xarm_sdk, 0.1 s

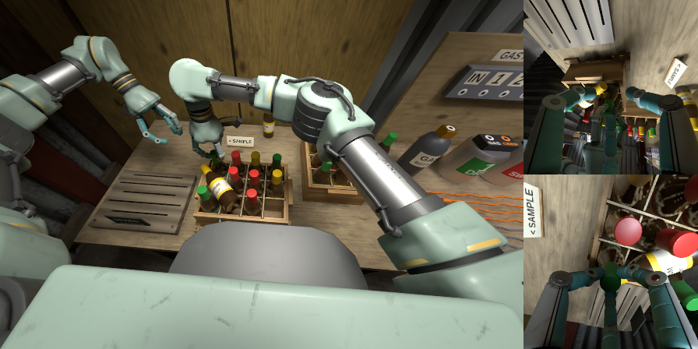R 468 190 193, 0 0 -100, -97 25 0, 21, tips 0 -19 144, 16 8 144, -16 9 145. L 509 331 235, -20 -48 -85, 90 26 -36, 50, tips 0 33 147, 28 -16 146, -28 -17 146. Base. Camera 99 9 627, 57 4 -82, 7 -100 0
right.set_servo_cartesian([467.8, 189.6, 193.1, -180.0, 0.0, -104.7])
right.set_gripper_position(124)
right.move_thumb(0.0, -18.7, 144.3)
right.move_index(15.8, 7.9, 144.0)
right.move_middle(-16.4, 8.9, 144.7)
left.set_servo_cartesian([509.4, 331.5, 234.9, -157.2, 22.2, 115.3])
left.set_gripper_position(298)
left.move_thumb(0.0, 33.4, 146.8)
left.move_index(28.2, -16.1, 146.3)
left.move_middle(-28.3, -16.7, 146.3)
base.move(0.0, 0.0, 0.0)

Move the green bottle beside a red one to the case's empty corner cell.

right.set_servo_cartesian([468.0, 189.5, 193.5, -180.0, 0.0, -104.7])
right.set_gripper_position(34)
right.move_thumb(0.0, -0.7, 134.3)
right.move_index(-9.2, -5.1, 127.0)
right.move_middle(9.6, -5.1, 126.7)
left.set_servo_cartesian([509.3, 331.4, 235.0, -157.2, 22.2, 115.3])
left.set_gripper_position(299)
left.move_thumb(0.0, 32.8, 146.2)
left.move_index(27.9, -16.3, 146.3)
left.move_middle(-28.2, -16.6, 147.1)
base.move(0.1, -0.2, 0.0)
